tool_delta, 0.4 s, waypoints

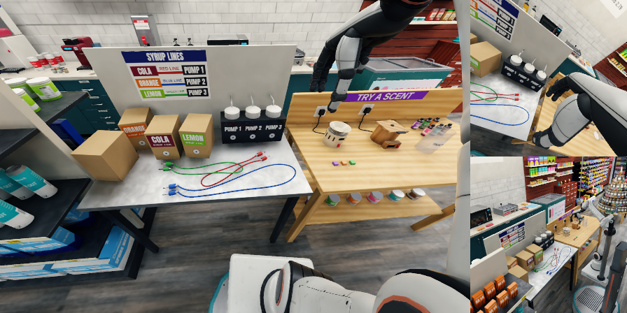R 248 183 430, 0 100 0, 6 0 100, 101, tips 22 5 177, 34 129 178, 9 126 178, -14 57 94, -30 55 85. Base. Camera 666, 0 70 71, 100 0 0

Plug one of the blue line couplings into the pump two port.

R500500500500500500468t500516500i500482500m500480500r501499501l501500500 B501501500
